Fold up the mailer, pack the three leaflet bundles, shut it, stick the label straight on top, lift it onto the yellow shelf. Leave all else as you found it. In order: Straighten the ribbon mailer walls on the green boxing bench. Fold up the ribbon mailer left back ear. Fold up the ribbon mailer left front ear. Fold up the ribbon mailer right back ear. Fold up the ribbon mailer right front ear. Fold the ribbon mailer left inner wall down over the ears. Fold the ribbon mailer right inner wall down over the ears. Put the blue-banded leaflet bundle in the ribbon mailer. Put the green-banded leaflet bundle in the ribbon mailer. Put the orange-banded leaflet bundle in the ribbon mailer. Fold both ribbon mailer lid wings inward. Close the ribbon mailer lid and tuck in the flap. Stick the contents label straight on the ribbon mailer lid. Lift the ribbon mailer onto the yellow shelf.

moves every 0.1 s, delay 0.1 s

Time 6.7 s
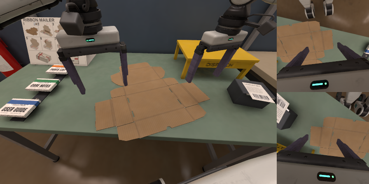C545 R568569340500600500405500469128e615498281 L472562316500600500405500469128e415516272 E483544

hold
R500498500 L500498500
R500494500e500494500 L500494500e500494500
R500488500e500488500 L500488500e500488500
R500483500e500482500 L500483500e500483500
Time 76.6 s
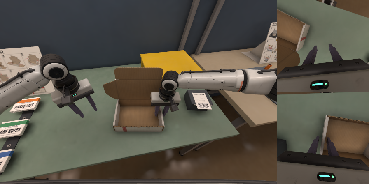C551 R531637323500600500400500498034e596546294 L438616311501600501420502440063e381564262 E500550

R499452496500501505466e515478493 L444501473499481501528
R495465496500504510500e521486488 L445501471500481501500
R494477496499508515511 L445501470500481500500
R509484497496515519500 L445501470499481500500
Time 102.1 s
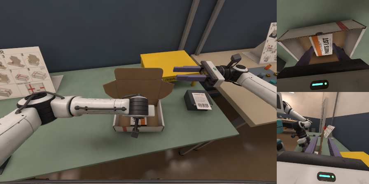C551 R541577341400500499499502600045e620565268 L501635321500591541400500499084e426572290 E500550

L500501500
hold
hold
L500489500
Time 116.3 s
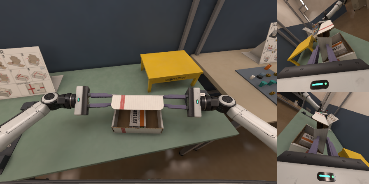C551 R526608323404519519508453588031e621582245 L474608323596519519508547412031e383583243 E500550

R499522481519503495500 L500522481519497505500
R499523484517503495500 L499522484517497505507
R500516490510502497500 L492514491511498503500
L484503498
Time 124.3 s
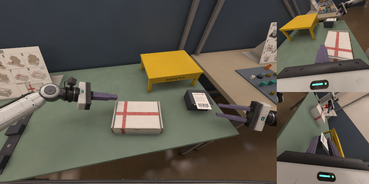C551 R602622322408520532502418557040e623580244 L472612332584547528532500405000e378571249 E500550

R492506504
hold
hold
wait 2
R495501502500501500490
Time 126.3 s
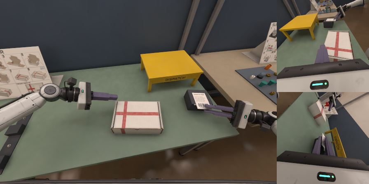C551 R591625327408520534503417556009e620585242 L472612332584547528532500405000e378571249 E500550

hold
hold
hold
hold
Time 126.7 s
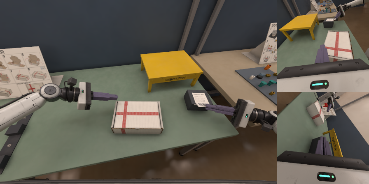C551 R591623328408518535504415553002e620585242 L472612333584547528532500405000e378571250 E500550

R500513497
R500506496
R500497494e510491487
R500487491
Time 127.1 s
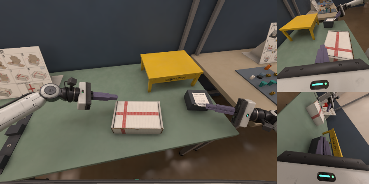C551 R591622327408519535503416554000e621585241 L472612332584547528532500405000e378571249 E500550

R500475488
R500466491
R496465492
R487470492
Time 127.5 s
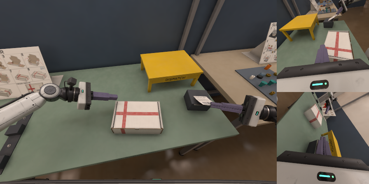C551 R591611323409521534502418557000e626579233 L472612332584547528532500405000e378571249 E500550

R476477492
R463487494
R454495495
R449499495500499501500e497504490
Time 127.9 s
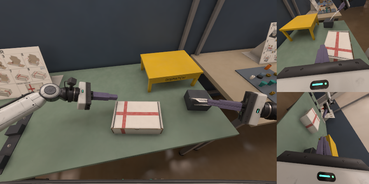C551 R578602320408522534502418557000e629576225 L472612332584547528532500405000e378571249 E500550

R448499495
R448500495500499500500
R448501495
R447500495
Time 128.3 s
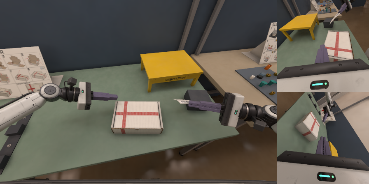C551 R555602317408521533501418558000e628578222 L472612332584547528532500405000e378571249 E500550

R447500495501499500500
R447501495
R448501495500499500500e494509514
R447500495
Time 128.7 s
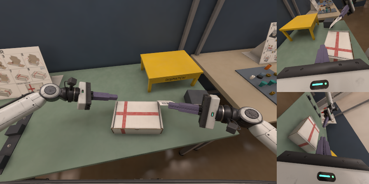C551 R532602315408521532501418557000e624583224 L472612332584547528532500405000e378571249 E500550

R447500496
R447501496
R451501496500499500500
R470500497
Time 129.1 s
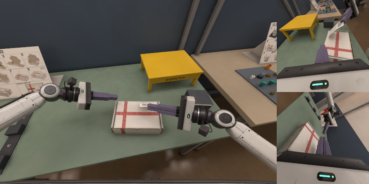C551 R509602312407521531501418557000e620587232 L472612332584547528532500405000e378571249 E500550

R490501499
hold
hold
hold
hold
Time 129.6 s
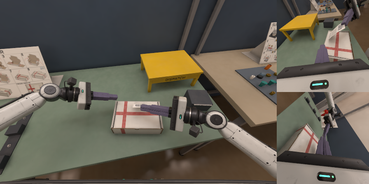C551 R504602312407521530500418557000e617590236 L472612332584547528532500405000e378571249 E500550

hold
R500501501
hold
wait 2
R500508500
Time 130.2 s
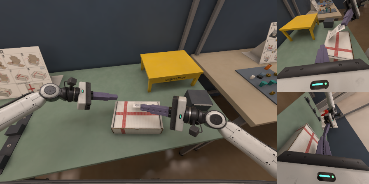C551 R504602312407521530500418557000e617590236 L472612332584547528532500405000e378571249 E500550

R500516499
R500518496
R500517493
R500517491
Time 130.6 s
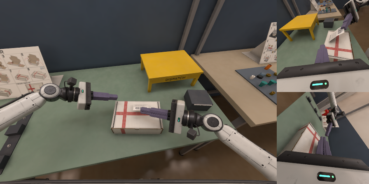C551 R504608311407521530500418557000e616592233 L472612332584547528532500405000e378571249 E500550

R500516490 L504500499
R500516490 L523503497
R500517491 L543507495500499500500
R500518493 L551509495500498500500
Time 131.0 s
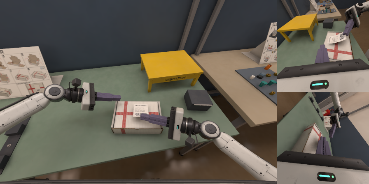C551 R504615306407521530500418557000e614594228 L479613332584547528532500405000e379572250 E500550

R500516495 L550508494
R500510497 L542508495500499500500
L533510496
R500501499500500499500 L521512497500499500500e511506508
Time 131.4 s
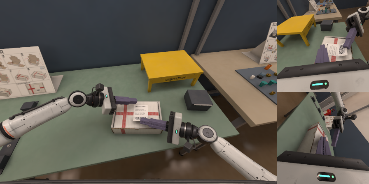C551 R504621305407521531501418557000e612596225 L499617330583547530534500406000e387578258 E500550

L511513498
L504514499
R500500500500500500514 L501514500
L499509500
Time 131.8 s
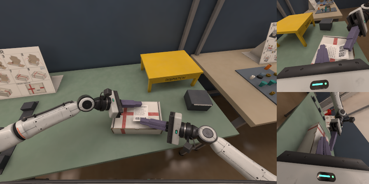C551 R504621305407521531500418557000e612596225 L504623329583547530534500406000e391581260 E500550

L499503499500500501500
L499503499
hold
hold
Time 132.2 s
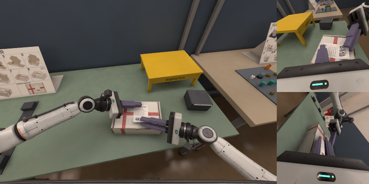C551 R504621305407521531500418557014e612596225 L504624329583546531535500406000e391582260 E500550

hold
hold
R502500500
R508498497
R515497495
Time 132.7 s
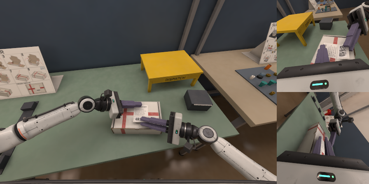C551 R505621304407521531500418557014e612596225 L504624329583546531535500406000e391582260 E500550

R518496494 L500502495
R519496494498501501486 L500502490
R524494497487507505500 L499502484
R530491499476513510500 L499502478
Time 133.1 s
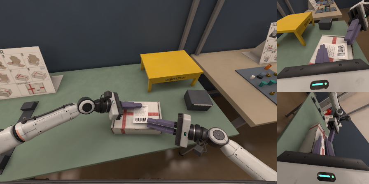C551 R513619302408521532502420560014e616592220 L504624327583547530534500406000e391581259 E500550

R533491501471517512500 L499502477
R532492504471518512500 L499502476
R531498513471517512500e517476497 L499502477
R530505524471517513500e514481510 L500502476
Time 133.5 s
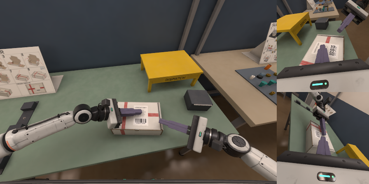C551 R527616303414523545531455584000e625581213 L504624317583547531535500406000e387581254 E500550

R528513535471518513500e511488522 L499502477
R525517540473517511500e508492528 L499502478
R516511527483510506500e504496520 L500502482
R506504509494503502500e501498507 L500500487
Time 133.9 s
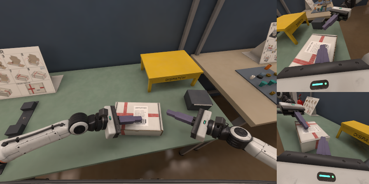C551 R538621318421530554556498583000e630574221 L504624307583547531535500406000e384582248 E500550

R501501500 L500489492e500505489
L497477498e500505489
L483483505500501498500e489490493
L467496512501502496500e481480491
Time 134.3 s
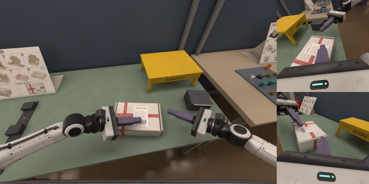C551 R539621319422530554557500582000e630574223 L503618305583547530534500406000e384583244 E500550

L457503517502502495500e485486481
R500500500 L453504517502503494500e492497475
L452503516502503494500e496501478
L452502517502503494500
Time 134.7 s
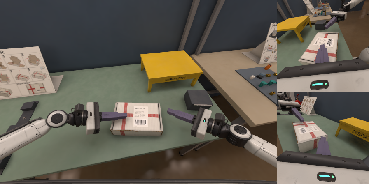C551 R539621319422531554557500582000e630574223 L483620311587540528531499405000e378578236 E500550

L452503517502503494500
L452503517502503494500
L465502512502502496500
L485501505501501498500
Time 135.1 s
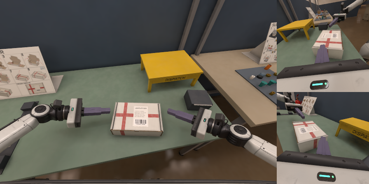C551 R539621319422531554557500582000e630574223 L462621318591532526527500404000e378579232 E500550

hold
hold
hold
hold
hold
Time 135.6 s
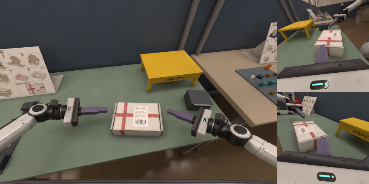C551 R539621319422531554557500582000e630574223 L460621319592531525526500404000e379580232 E500550

R499500499
hold
hold
R500503499 L501503500
R497518494500502500500 L503518497500501500500
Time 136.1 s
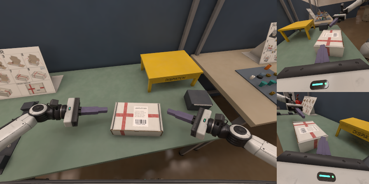C551 R538621319422531554557500582000e630574223 L460621319592531525526500404000e379580232 E500550

R493531490 L507532495500502500500
R488524492500502500500 L511526496
R486511498500501500500 L514511498
R488503500 L512503499
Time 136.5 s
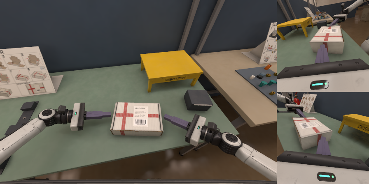C551 R535631315423530556559500581000e625581219 L464631317592530523525500403000e383585233 E500550

R491501501 L510500499
R491500500 L508499500
R490499499 L510499499500501500500
R490499499 L510499499
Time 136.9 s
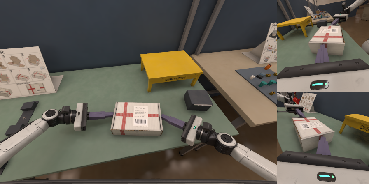C551 R532631316424531557560499580000e624583221 L467631317592531524525500403000e384586233 E500550

R491498498 L510498498
R491493497 L510493498
R491486497 L510486498
R491479498 L509479498
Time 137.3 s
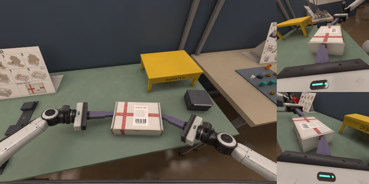C551 R532630316424531557560499580000e625581222 L467630318592532524525500403000e383586233 E500550

R491475498 L509475497
R491471497 L509471497
R491470497 L509471497
R491479497 L509480498
